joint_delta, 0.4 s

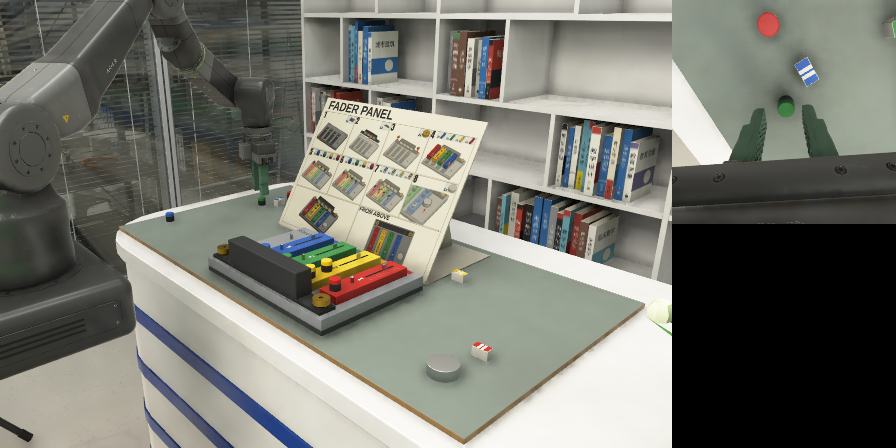R joints -31 69 51 0 60 46, 671 286 52, 0 0 -100, -26 -96 0, 34. Torso joints 449. Base. Camera -120 -880 465, 62 70 -34, 75 -67 -1

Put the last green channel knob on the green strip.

R501509506500486499500 B500500500
